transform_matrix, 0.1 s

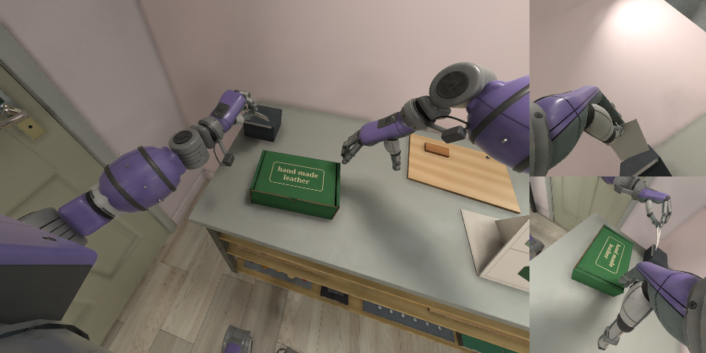R 550 -131 942, 1 -21 -98, 10 97 -21, 96, tips 15 -12 123, 21 106 124, 4 106 125, -13 107 121. L 605 208 988, 80 -21 -57, -55 12 -82, 0, tips 15 -40 123, 21 -51 125, 4 -53 125, -13 -47 121. Base. Head 18 53. Camera 145 23 1335, 57 18 -80, 30 -95 0
right matrix: -0.995 0.097 0.010 0.550 0.093 0.974 -0.209 -0.131 -0.030 -0.207 -0.978 0.942; gripper: 0.096; thumb: 0.015 -0.012 0.123; index: 0.021 0.106 0.124; middle: 0.004 0.106 0.125; ring: -0.013 0.107 0.121
left matrix: -0.245 -0.553 0.797 0.605 -0.969 0.124 -0.212 0.208 0.019 -0.824 -0.566 0.988; gripper: 0.000; thumb: 0.015 -0.040 0.123; index: 0.021 -0.051 0.125; middle: 0.004 -0.053 0.125; ring: -0.013 -0.047 0.121
base: 0.000 0.000 0.000
head: 0.309 0.928

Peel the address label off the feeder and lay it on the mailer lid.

right matrix: -0.995 0.098 0.010 0.550 0.093 0.974 -0.209 -0.131 -0.031 -0.207 -0.978 0.942; thumb: 0.015 -0.013 0.123; middle: 0.004 0.107 0.125
left matrix: -0.208 -0.555 0.805 0.575 -0.977 0.074 -0.201 0.179 0.053 -0.829 -0.557 0.990; thumb: 0.016 -0.048 0.121; index: 0.020 -0.045 0.122; middle: 0.004 -0.050 0.124; ring: -0.012 -0.047 0.121
